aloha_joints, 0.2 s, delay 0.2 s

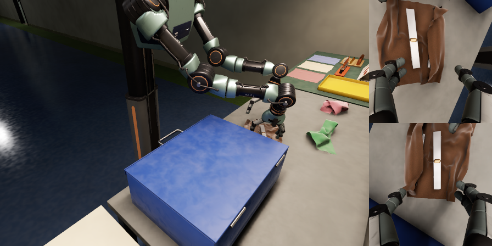R joints 35 -10 53 11 -95 -5, 560 -77 897, -14 31 -94, 97 21 -8, 99, tips 0 -59 145, 12 58 146, -12 57 146. L joints 32 -11 58 12 -101 12, 525 64 902, -23 -33 -91, -97 -3 25, 99, tips 0 59 146, 12 -58 147, -12 -57 147. Torso joints 849. Base. Camera 498 -963 1458, -29 79 -54, 94 35 0
[0.551, -0.187, 1.019, 0.211, -1.768, 0.213, 0.79, 0.000, 0.059, 0.146, 0.012, -0.058, 0.147, -0.012, -0.057, 0.147, 0.614, -0.168, 0.927, 0.187, -1.655, -0.089, 0.79, 0.000, -0.059, 0.145, 0.012, 0.058, 0.146, -0.012, 0.057, 0.146, 0.849, 0.000, 0.000, 0.000]

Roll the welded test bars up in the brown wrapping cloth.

[0.548, -0.192, 1.010, 0.220, -1.759, 0.252, 0.79, 0.000, 0.059, 0.146, 0.012, -0.058, 0.147, -0.012, -0.059, 0.147, 0.628, -0.169, 0.877, 0.216, -1.682, -0.046, 0.79, 0.000, -0.059, 0.145, 0.012, 0.058, 0.146, -0.012, 0.058, 0.146, 0.849, 0.000, 0.000, 0.000]
